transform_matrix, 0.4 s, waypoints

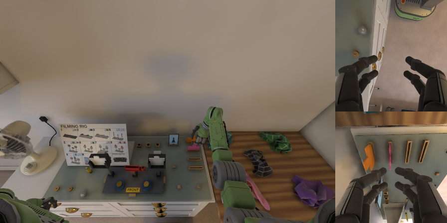R 589 -185 156, -1 26 -96, -100 0 1, 17, tips 18 -16 147, 18 16 146, -18 16 147, -18 -16 146. L 195 549 139, 0 0 -100, -99 -16 0, 59, tips 18 38 146, 18 -37 147, -18 -37 147, -18 37 147. Base. Camera 115 2 884, 72 0 -70, 0 -100 0
right matrix: 0.000 -1.000 -0.007 0.589 -0.965 -0.002 0.262 -0.185 -0.262 0.006 -0.965 0.156; gripper: 0.017; thumb: 0.018 -0.016 0.147; index: 0.018 0.016 0.146; middle: -0.018 0.016 0.147; ring: -0.018 -0.016 0.146
left matrix: 0.164 -0.986 -0.001 0.195 -0.986 -0.164 -0.004 0.549 0.004 0.001 -1.000 0.139; gripper: 0.059; thumb: 0.018 0.038 0.146; index: 0.018 -0.037 0.147; middle: -0.018 -0.037 0.147; ring: -0.018 0.037 0.147
base: 0.000 0.000 0.000

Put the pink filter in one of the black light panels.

right matrix: 0.002 -1.000 0.001 0.591 -0.965 -0.002 0.261 -0.175 -0.261 -0.002 -0.965 0.121; thumb: 0.018 -0.015 0.147; index: 0.018 0.017 0.146; middle: -0.018 0.014 0.147; ring: -0.018 -0.015 0.146
left matrix: 0.164 -0.986 -0.001 0.196 -0.986 -0.164 -0.005 0.549 0.004 0.002 -1.000 0.138; middle: -0.018 -0.038 0.147; ring: -0.018 0.038 0.147
